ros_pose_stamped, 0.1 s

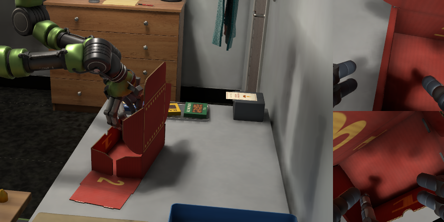R 498 -109 913, 13 8 -99, -56 -82 -13, 66, tips 0 -42 142, 12 41 143, -12 41 143. L 495 14 857, 50 -1 -87, -5 -100 -2, 78, tips 0 49 144, 12 -46 146, -12 -45 145. Camera 769 -1384 1486, -11 92 -38, 99 14 3
right_pose: {position: {x: 0.4984, y: -0.1093, z: 0.9133}, orientation: {x: -0.952, y: 0.296, z: -0.049, w: 0.055}}
right_gripper: {position: 0.0658}
right_thumb: {thumb_x: 0.0000, thumb_y: -0.0420, thumb_z: 0.1417}
right_index: {index_x: 0.0115, index_y: 0.0407, index_z: 0.1425}
right_middle: {middle_x: -0.0115, middle_y: 0.0410, middle_z: 0.1428}
left_pose: {position: {x: 0.4949, y: 0.0139, z: 0.8574}, orientation: {x: -0.965, y: 0.028, z: -0.260, w: 0.001}}
left_gripper: {position: 0.0778}
left_thumb: {thumb_x: 0.0000, thumb_y: 0.0493, thumb_z: 0.1444}
left_index: {index_x: 0.0115, index_y: -0.0464, index_z: 0.1455}
left_middle: {middle_x: -0.0115, middle_y: -0.0448, middle_z: 0.1448}

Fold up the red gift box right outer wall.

right_pose: {position: {x: 0.4880, y: -0.1507, z: 0.9150}, orientation: {x: -0.951, y: 0.281, z: -0.107, w: 0.067}}
right_gripper: {position: 0.0662}
right_index: {index_x: 0.0115, index_y: 0.0413, index_z: 0.1424}
right_middle: {middle_x: -0.0115, middle_y: 0.0415, middle_z: 0.1430}
left_pose: {position: {x: 0.4920, y: -0.0034, z: 0.8790}, orientation: {x: -0.974, y: 0.065, z: -0.218, w: -0.009}}
left_gripper: {position: 0.0820}
left_thumb: {thumb_x: 0.0000, thumb_y: 0.0505, thumb_z: 0.1453}
left_index: {index_x: 0.0115, index_y: -0.0492, index_z: 0.1468}
left_middle: {middle_x: -0.0115, middle_y: -0.0492, middle_z: 0.1470}
